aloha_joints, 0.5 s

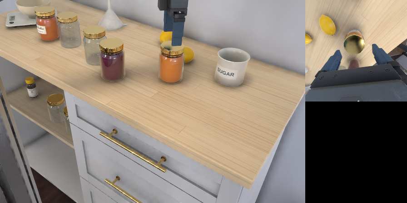R joints 39 99 98 53 78 89 4, 623 -640 160, 0 0 -100, -100 10 1, 94. Torso joints 366. Camera -153 -339 524, 76 -24 -60, -28 -96 3
[0.683, 1.720, 1.714, 0.920, 1.362, 1.551, 0.078, 1.00, 0.366]

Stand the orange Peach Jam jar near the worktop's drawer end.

[0.694, 1.719, 1.719, 0.894, 1.366, 1.554, 0.084, 1.00, 0.366]
